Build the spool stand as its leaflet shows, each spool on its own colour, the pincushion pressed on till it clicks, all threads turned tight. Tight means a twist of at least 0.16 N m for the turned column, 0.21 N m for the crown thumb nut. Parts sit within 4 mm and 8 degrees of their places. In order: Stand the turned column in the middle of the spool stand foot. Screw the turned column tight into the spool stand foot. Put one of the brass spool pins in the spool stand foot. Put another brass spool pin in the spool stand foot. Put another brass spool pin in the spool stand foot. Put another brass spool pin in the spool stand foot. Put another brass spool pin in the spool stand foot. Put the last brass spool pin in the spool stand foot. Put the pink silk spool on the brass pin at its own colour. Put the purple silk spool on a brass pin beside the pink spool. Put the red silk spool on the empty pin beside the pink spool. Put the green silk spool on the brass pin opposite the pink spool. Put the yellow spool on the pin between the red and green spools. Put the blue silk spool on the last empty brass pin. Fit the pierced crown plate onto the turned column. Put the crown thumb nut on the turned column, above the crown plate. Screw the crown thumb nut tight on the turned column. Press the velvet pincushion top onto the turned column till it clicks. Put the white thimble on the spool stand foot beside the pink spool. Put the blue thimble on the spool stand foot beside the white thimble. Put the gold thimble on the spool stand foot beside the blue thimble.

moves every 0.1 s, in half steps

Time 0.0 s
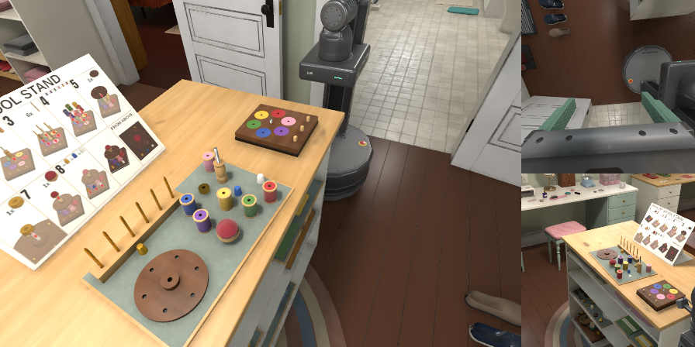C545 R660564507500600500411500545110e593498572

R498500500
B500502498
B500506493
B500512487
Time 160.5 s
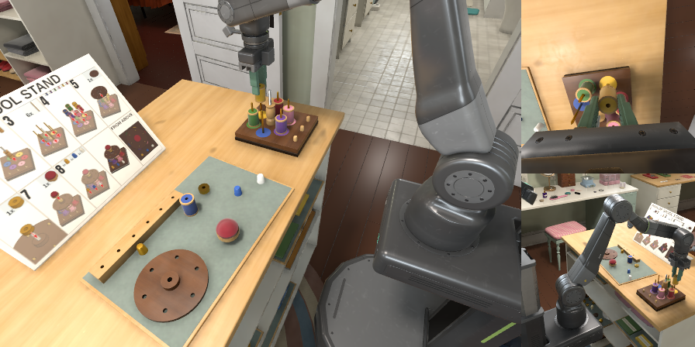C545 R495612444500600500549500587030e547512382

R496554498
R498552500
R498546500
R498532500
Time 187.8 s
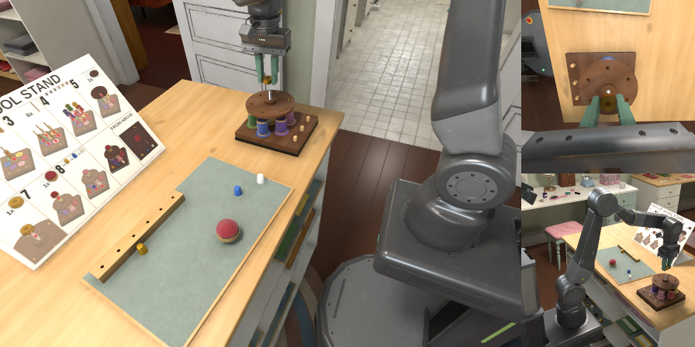C545 R501597431499600500408499538026e559503371

R496504500500500498500
hold
R498504500
R501514508
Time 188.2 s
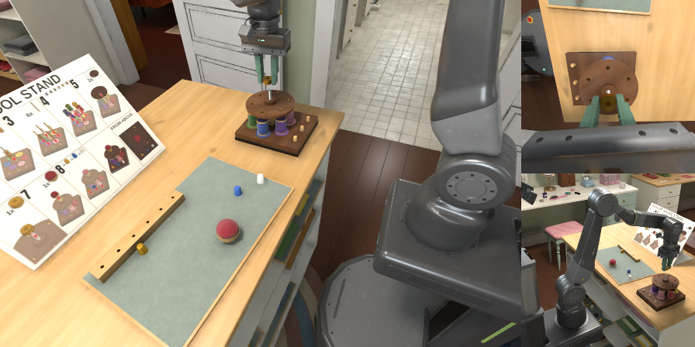C545 R502598431500600500408500538026e559504371

R503524514
R501526512
R500522504
R498520500
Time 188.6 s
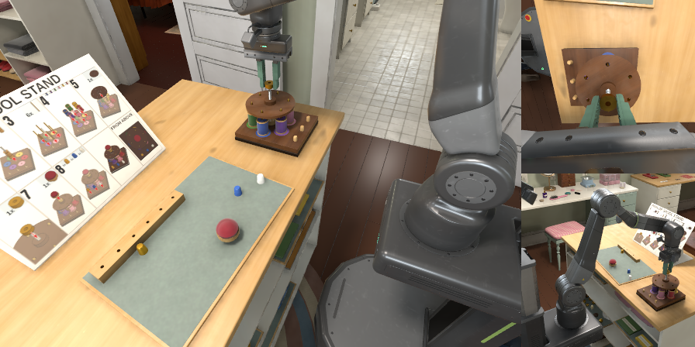C545 R502602434500600500408500538026e557505373

R496520498
R496518498
R498516500
R498512500
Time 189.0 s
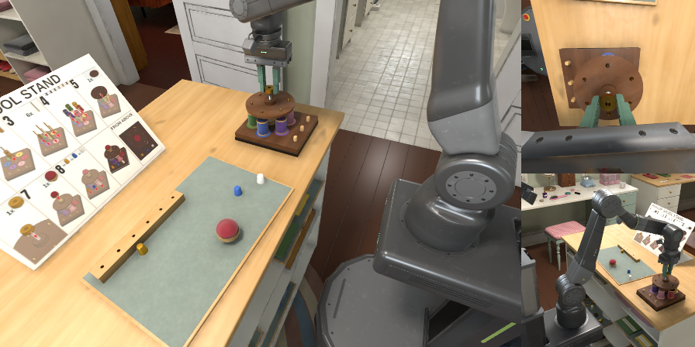C545 R502606433500600500408500538026e556505374

hold
hold
hold
R496512500
R496520500
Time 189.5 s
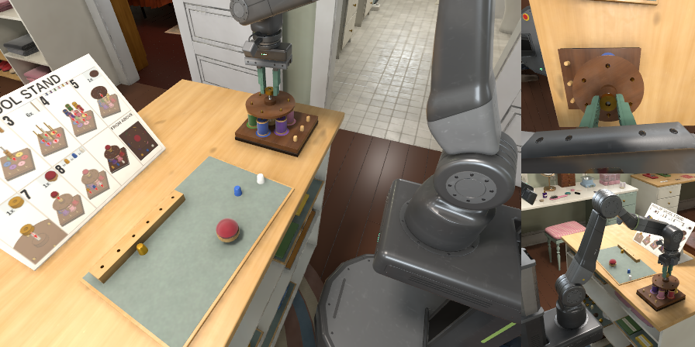C545 R502607433500600500408500538026e556505374

R496522500
R498518500500508500500
R498512498500546500500
R498508498500590500500
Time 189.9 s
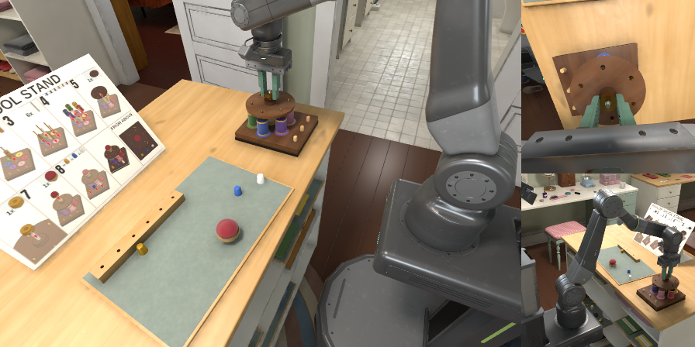C545 R502609433500600500419500559026e555506375

R498508498500610500500
R498508498500614500500
R498508498498614498500
R498508498498614498500
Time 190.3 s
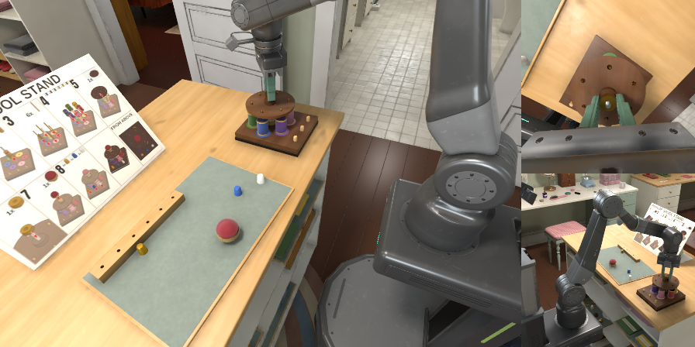C545 R502609433500600500490500600026e555506375

R498508498500614500500
R498508498500614500500
R496508498498614500500
R496508498498614498500
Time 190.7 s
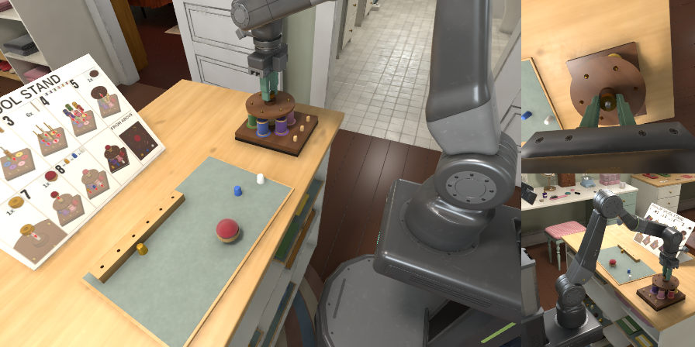C545 R502609433500600500568500573026e555506375

R496508498500616498500
R496508498500616500500
R496508500500614500500
R496508500500614500500
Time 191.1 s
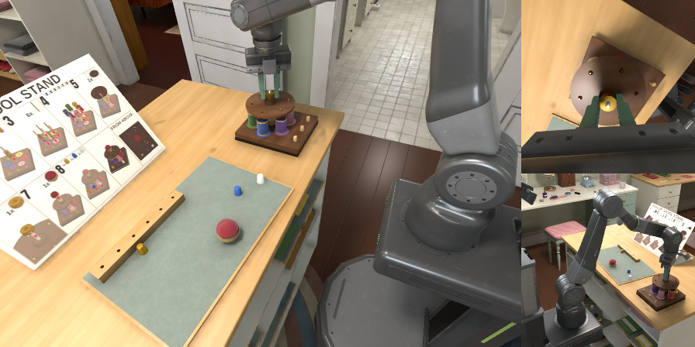C545 R502609433500600500600500496026e555506375

R496508500500614500500
R496508500500614500500
R496506500500614500500
R496506500500614500500
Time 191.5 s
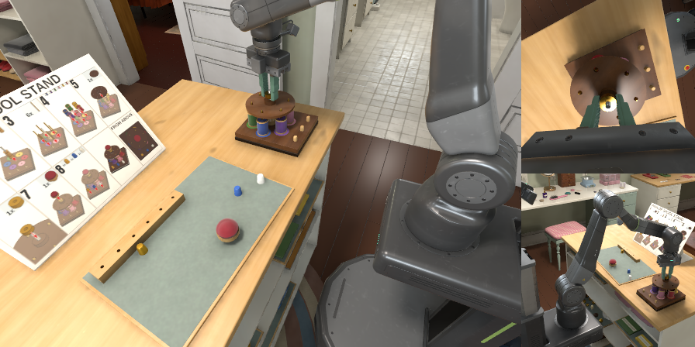C545 R502610433500600500563500423025e554506375

R496506500500614500500
R498506500500616500500
R498506500500616500500
R498506500500606500500
